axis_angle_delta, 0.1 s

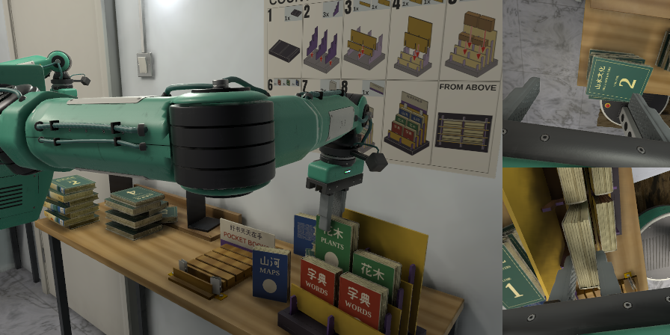R 490 -548 996, 1 7 -100, -100 8 0, 24. L 442 490 1096, 1 0 -100, 0 -100 0, 110. Base. Camera -147 -945 1283, 70 67 -24, 69 -73 -1

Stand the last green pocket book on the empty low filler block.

right position: 0.0 0.0 -1.7; rotation: -0.67 -0.74 0.00 0.1; gripper: 1.8
left position: 0.0 0.0 0.0
base: 0.0 0.0 0.0
